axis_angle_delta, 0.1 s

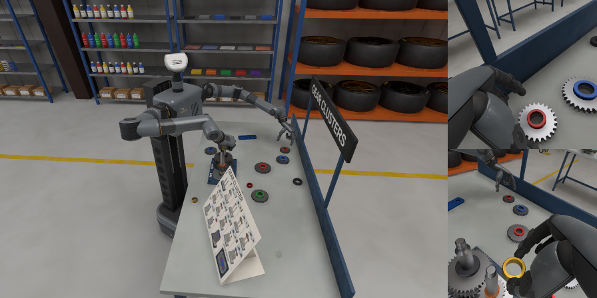R 453 -106 1106, -35 24 -91, 68 73 -7, 17, tips 17 22 124, 25 66 125, 6 45 63, -14 43 56. L 624 416 914, -1 -43 -90, -99 -9 5, 57, tips 16 4 124, 28 -96 125, 6 -44 75, -13 -40 67. Base. Camera 1040 -1033 1881, -44 68 -58, 84 54 0

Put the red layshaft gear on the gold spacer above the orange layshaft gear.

right position: -1.2 0.9 0.0; gripper: 0.1; thumb: 0.0 0.8 -0.1; index: -0.1 -0.9 -0.2; middle: 0.0 0.0 0.0; ring: 0.0 0.0 0.0
left position: 0.7 -0.7 -1.1; gripper: 5.6; thumb: 0.0 0.0 0.0; index: -0.1 0.1 0.0; middle: 0.0 0.0 0.0; ring: 0.0 0.0 0.0
base: 0.0 0.0 0.0
